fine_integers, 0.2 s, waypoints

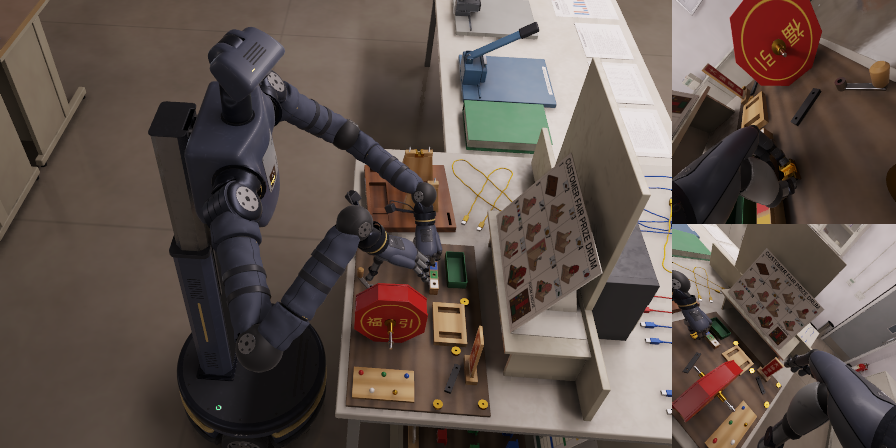R 442 -301 408, 0 0 -100, 97 26 0, 96, tips 15 -12 123, 21 106 124, 4 106 125, -13 107 122, -28 104 102. L 546 50 26, 5 1 -100, -14 99 0, 8, tips 15 -30 124, 15 -62 126, 7 -44 70, -10 -40 62, -21 -40 55. Base. Camera 354 -1231 1535, -4 69 -73, 100 7 2
44178,-30072,40776,-19094,-24946,-8,9600,1494,-1207,12305,2111,10568,12423,396,10635,12532,-1254,10671,12162,-2815,10437,10222,54628,4954,2577,-2123,30798,78,757,1482,-3018,12436,1531,-6166,12556,675,-4382,6984,-982,-4032,6197,-2071,-3956,5548,0,0,0

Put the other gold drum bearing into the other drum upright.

44183,-30065,40777,-19094,-24945,-6,9600,1492,-1200,12307,2113,10562,12425,393,10631,12533,-1256,10666,12164,-2816,10434,10224,54631,4941,2580,-2121,30799,75,0,1611,-3961,12239,1614,-5352,12308,675,-4382,6684,-982,-4032,5897,-2071,-3956,5348,1,0,0
